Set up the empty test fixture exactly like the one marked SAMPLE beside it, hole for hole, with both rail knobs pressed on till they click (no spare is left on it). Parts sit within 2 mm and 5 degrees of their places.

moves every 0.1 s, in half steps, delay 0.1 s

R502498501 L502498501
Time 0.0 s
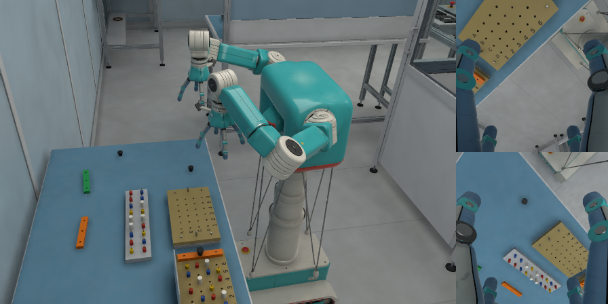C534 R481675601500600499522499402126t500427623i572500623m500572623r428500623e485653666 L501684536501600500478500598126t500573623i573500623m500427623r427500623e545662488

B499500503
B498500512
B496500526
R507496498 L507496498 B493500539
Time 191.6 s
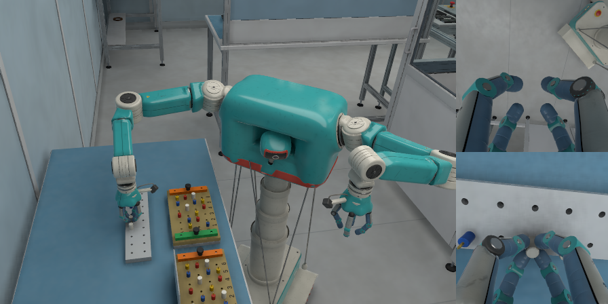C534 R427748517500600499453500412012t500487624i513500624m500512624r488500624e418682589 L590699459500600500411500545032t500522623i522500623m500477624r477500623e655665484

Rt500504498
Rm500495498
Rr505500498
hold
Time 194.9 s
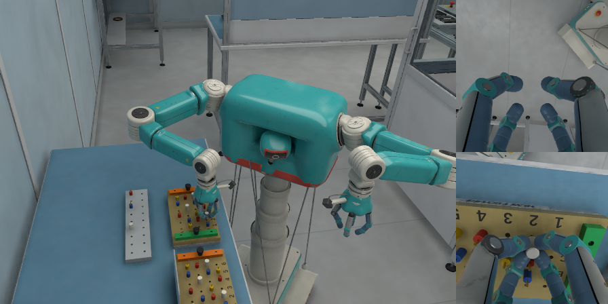C534 R491744519501600499453500412010t500488623i513500623m500512623r489500623e433682562 L590699459500600500411500545032t500522623i522500623m500477624r477500623e655665484

hold
hold
hold
R500498500t500502500i498500500m500497499r503500499
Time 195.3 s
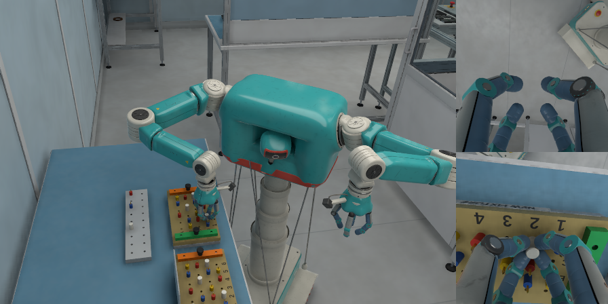C534 R491745519501600499453500412010t500488623i513500623m500512623r489500623e433683563 L590699459500600500411500545032t500522623i522500623m500477624r477500623e655665484

Rt500501500i499500500m500499500r501500500
Rt500498500i501500500m500502500r498500500
R502492501t500497499i503500499m500503499r497500499
R502478501t500496499i504500499m500504499r496500499
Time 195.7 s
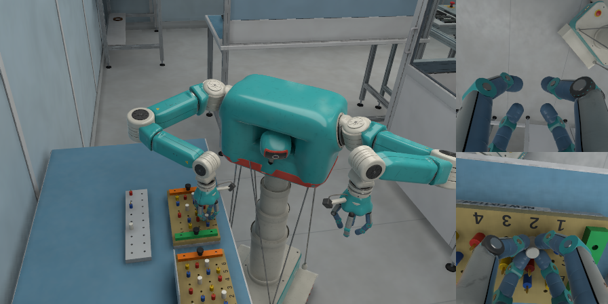C534 R491745519501600499453500412012t500487623i514500623m500513624r488500623e433684563 L590699459500600500411500545032t500522623i522500623m500477624r477500623e655665484

R497466500t500497500m500504500r496500500
R474462497i502500501
R445464494r498500501
R419476488t500499500
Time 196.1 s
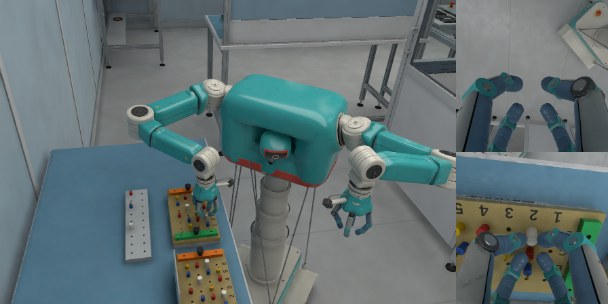C534 R491741519501600499453499412019t500483623i517500622m500516623r484500623e432680564 L590699459500600500411500545032t500522623i522500623m500477624r477500623e655665484

R406488485m500501500r499500500
R403494485
R403496485
R402496484
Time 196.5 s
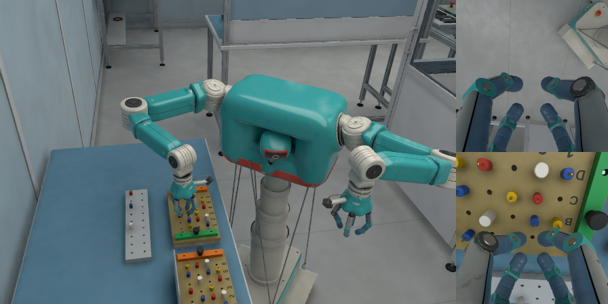C534 R473737516501600499453500412021t500483623i517500623m500517623r483500623e425678573 L590699459500600500411500545032t500522623i522500623m500477624r477500623e655665484

R401498486
R402498484
R403496485e492492516
R408498486
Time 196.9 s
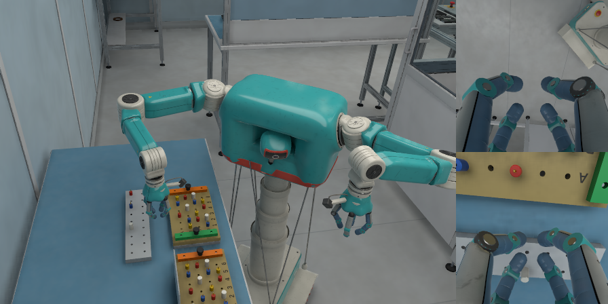C534 R451737512501600499453500412022t500482623i517500623m500518623r483500623e422678580 L590699459500600500411500545032t500522623i522500623m500477624r477500623e655665484

R418502487
R440508492
R460510495
R481506498
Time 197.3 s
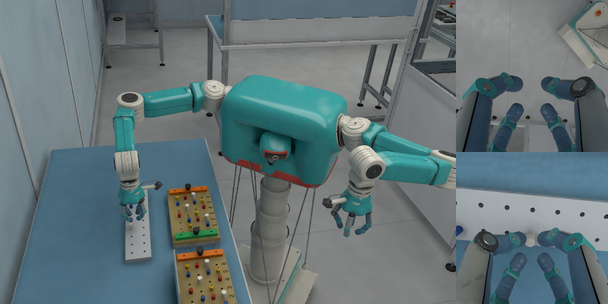C534 R432738509501600499453500412022t500482623i517500623m500518623r483500623e421678581 L590699459500600500411500545032t500522623i522500623m500477624r477500623e655665484

hold
hold
hold
hold
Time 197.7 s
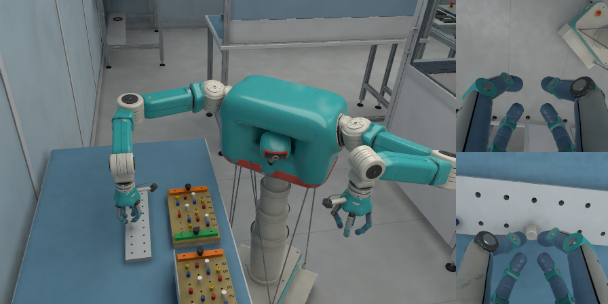C534 R428740508501600499453499412022t500482623i517500623m500518623r483500623e421679581 L590699459500600500411500545032t500522623i522500623m500477624r477500623e655665484

R502512501
R500528503502500501500
R500532503
R502524501
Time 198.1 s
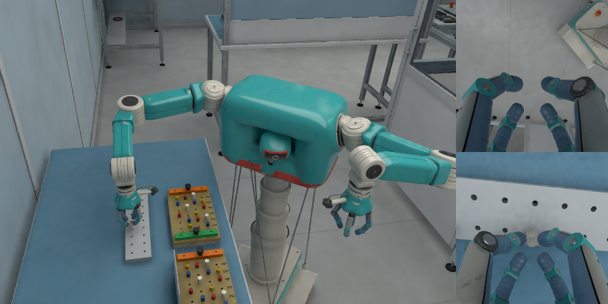C534 R428744509500600500453500412022t500482623i517500623m500518623r483500623e421681581 L590699459500600500411500545032t500522623i522500623m500477624r477500623e655665484

R502516501
R502510501
hold
hold
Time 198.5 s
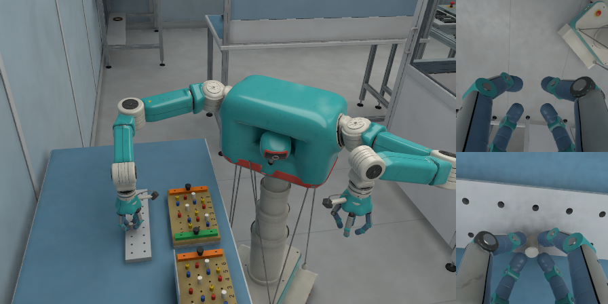C534 R428748509500600500453500412022t500482623i517500623m500518623r483500623e422683580 L590699459500600500411500545032t500522623i522500623m500477624r477500623e655665484

Rt500503500i496500500m500496500r504500500
Rt500504500i495500500m500495500r505500500
Rt500504500i495500500m500495500r505500500
Rt500504501i494500500m500495500r505500500
Rt500504501i494500500m500495500r505500500
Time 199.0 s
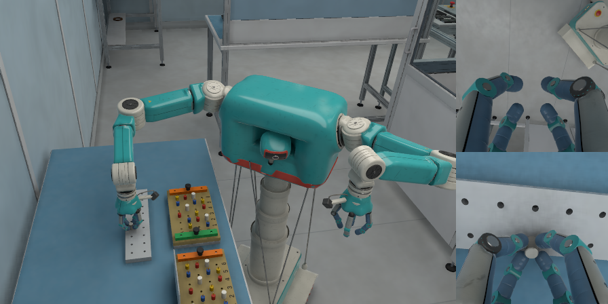C534 R428748508500600500453500412014t500486623i514500623m500514623r486500623e422683580 L590699459500600500411500545032t500522623i522500623m500477624r477500623e655665484

Rt500501500i499500500m500494500r501500500
Rt500503498i494500497m500495497r505500497
Rt500504497i493500496m500494496r507500496
Rm500495496
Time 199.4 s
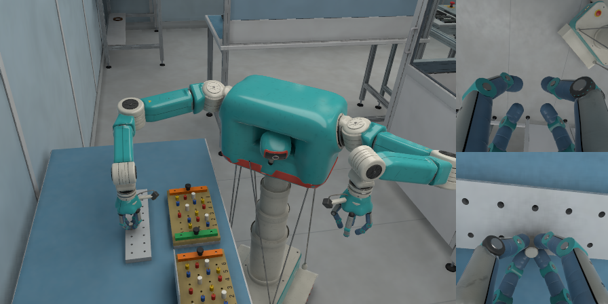C534 R428748508500600500453500412011t500487624i512500625m500512625r487500624e422683580 L590699459500600500411500545032t500522623i522500623m500477624r477500623e655665484

Rr506500497
hold
hold
R502480501
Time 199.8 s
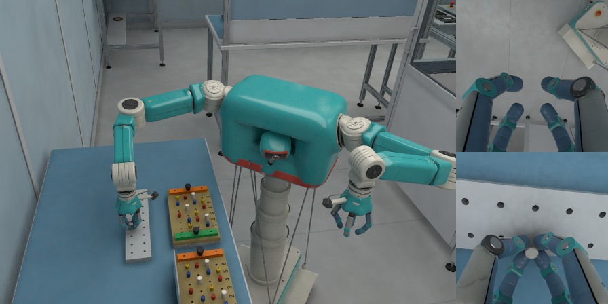C534 R428748508500600500453500412010t500488623i512500624m500511623r488500623e422683580 L590699459500600500411500545032t500522623i522500623m500477624r477500623e655665484

R504464501
R526452500
R551452501
R577464498e506478489
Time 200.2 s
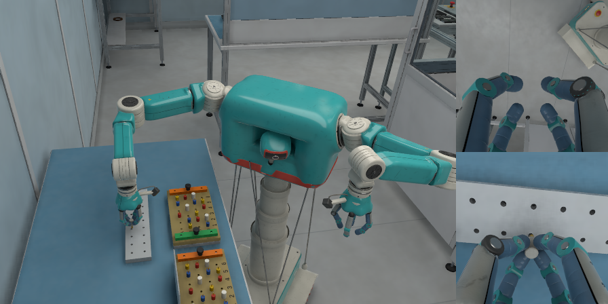C534 R431743508500600500453500412010t500488623i512500624m500511623r488500623e421681580 L590699459500600500411500545032t500522623i522500623m500477624r477500623e655665484

R595480498
R602492499
R602496499
R597496499
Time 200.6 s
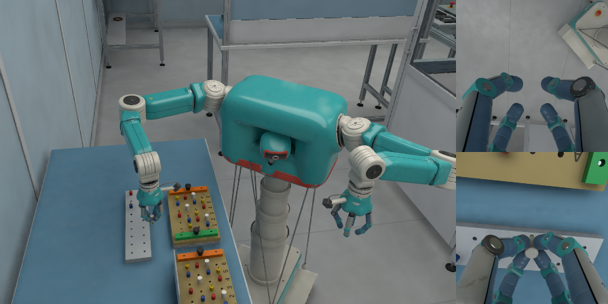C534 R450738508500600500453500412010t500488623i511500624m500511623r488500623e424678576 L590699459500600500411500545032t500522623i522500623m500477624r477500623e655665484

R588498500
R568502499
R547502500
R523500501
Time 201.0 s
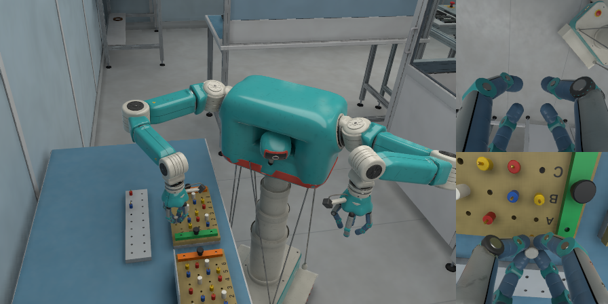C534 R467738507500600500453500412010t500488623i511500624m500511623r488500623e428680568 L590699459500600500411500545032t500522623i522500623m500477624r477500623e655665484

hold
hold
hold
R500502503
R500508503
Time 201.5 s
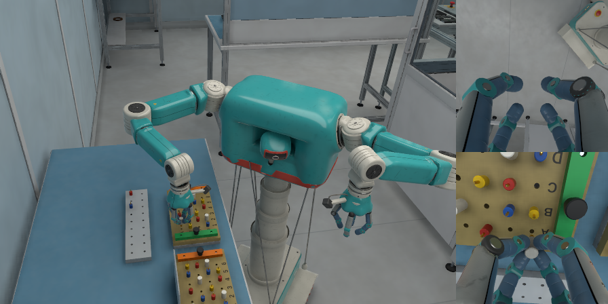C534 R471739507500600500453500412010t500488623i511500624m500511623r488500623e429680567 L590699459500600500411500545032t500522623i522500623m500477624r477500623e655665484

R502512501
R502512501
R502512501e501500498
R502512501
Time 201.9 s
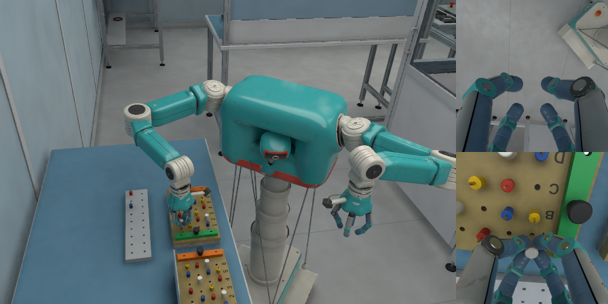C534 R471742507500600500453500412010t500488623i511500624m500511623r488500623e430682567 L590699459500600500411500545032t500522623i522500623m500477624r477500623e655665484

R502510501
R500508503
hold
hold
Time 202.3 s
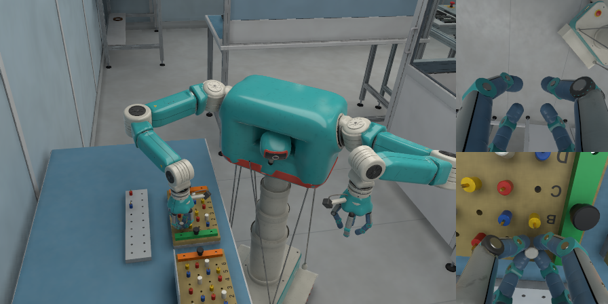C534 R471745507501600500453500412010t500488623i511500624m500511623r488500623e430682567 L590699459500600500411500545032t500522623i522500623m500477624r477500623e655665484

R500496500i493499496m500496498r505499497
hold
Rt500503499i495499498m500497499r504499499
Rt500501500i498500500m500499500r502500500
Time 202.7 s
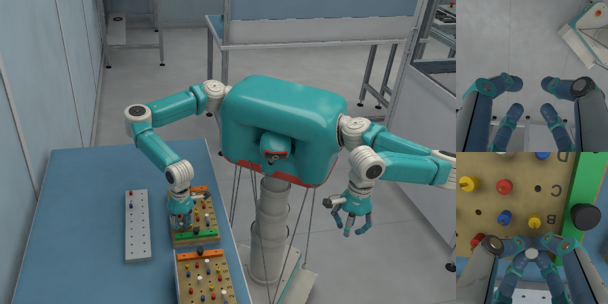C534 R471745507501600500453500412010t500488623i511500623m500512623r488500623e430682567 L590699459500600500411500545032t500522623i522500623m500477624r477500623e655665484

R502498501t500499500i501500500m500501500r499500500
R502496501t500498500i502500500m500502500r498500500
R500492503t500496500i503500500m500503500r497500500
R500478503t500495500i504500500m500504500r496500500
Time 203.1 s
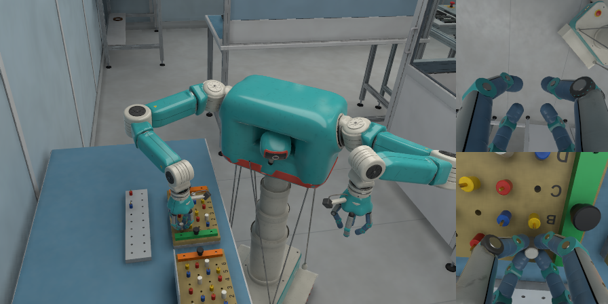C534 R471745507500600500453500412013t500486623i513500624m500513623r487500624e430682566 L590699459500600500411500545032t500522623i522500623m500477624r477500623e655665484

R500462503t500497500i505500500m500504500
R498440509
R491426521
R483422540
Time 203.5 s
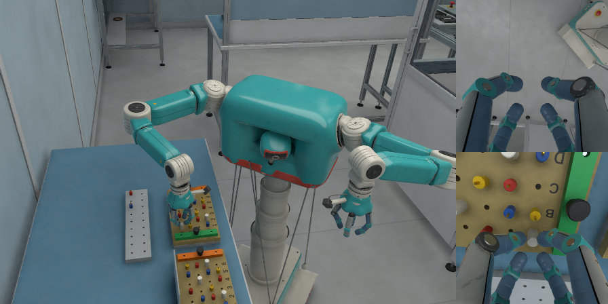C534 R471740507501600500453500412021t500482623i517500624m500517623r483500623e429679567 L590699459500600500411500545032t500522623i522500623m500477624r477500623e655665484

R473426561i500500499
R466434573
R462444580
R463450583
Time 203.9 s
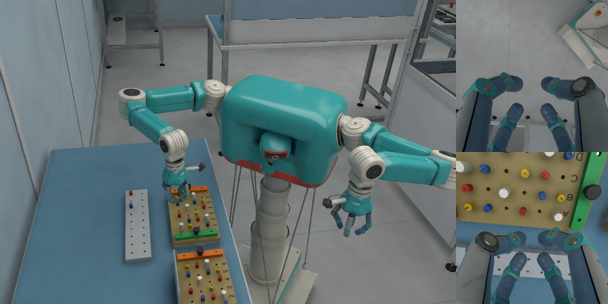C534 R466724517500600499453499412022t500482623i518500623m500518623r483500624e423670579 L590699459500600500411500545032t500522623i522500623m500477624r477500623e655665484

R463450583
R463452583501500498500
R463452583e488462599
R463450583e495462604
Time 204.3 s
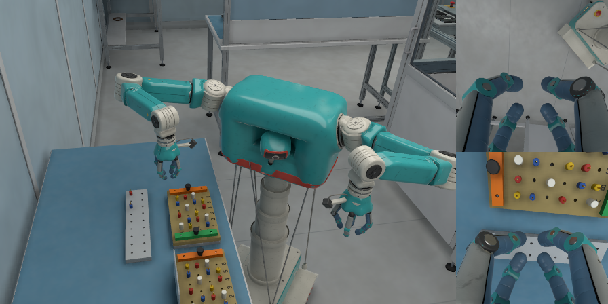C534 R457713537500600499453499412022t500482623i518500623m500518623r483500624e417664598 L590699459500600500411500545032t500522623i522500623m500477624r477500623e655665484

R461450582500500500500
R464454579
R468458570
R476466555
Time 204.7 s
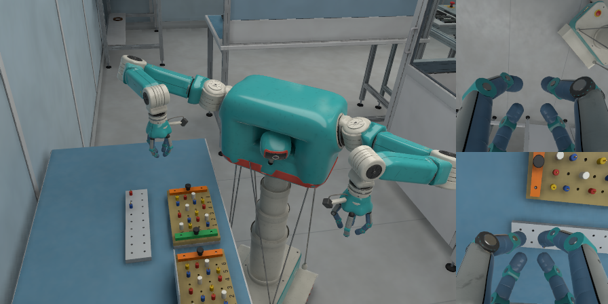C534 R449703555500600499453499412022t500482623i518500623m500518623r483500624e418657621 L590699459500600500411500545032t500522623i522500623m500477624r477500623e655665484

R482476537
R491486521
hold
hold
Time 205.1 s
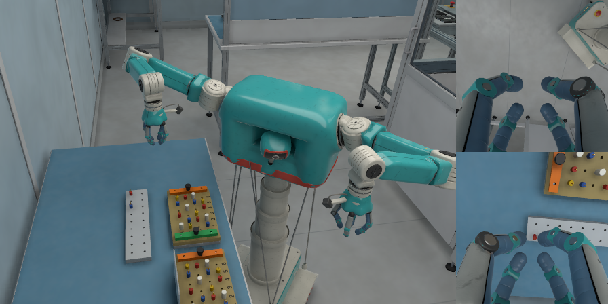C534 R445698564500600499453499412022t500482623i518500623m500518623r483500624e420655632 L590699459500600500411500545032t500522623i522500623m500477624r477500623e655665484

hold
hold
hold
hold
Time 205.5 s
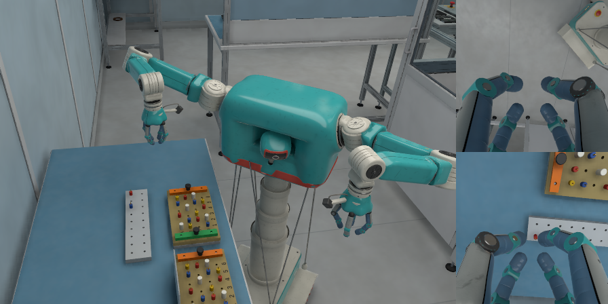C534 R445698564500600499453500412022t500482623i518500623m500518623r483500624e420655632 L590699459500600500411500545032t500522623i522500623m500477624r477500623e655665484

hold
hold
hold
hold
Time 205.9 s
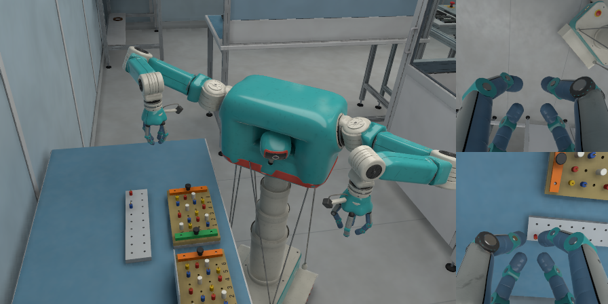C534 R445698564500600499453500412022t500482623i518500623m500518623r483500624e420655632 L590699459500600500411500545032t500522623i522500623m500477624r477500623e655665484

hold
hold
hold
hold
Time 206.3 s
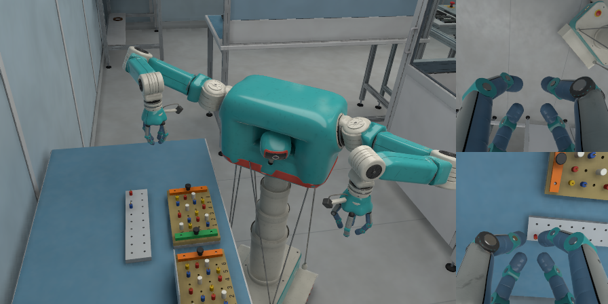C534 R445698564500600499453500412022t500482623i518500623m500518623r483500624e420655632 L590699459500600500411500545032t500522623i522500623m500477624r477500623e655665484

done
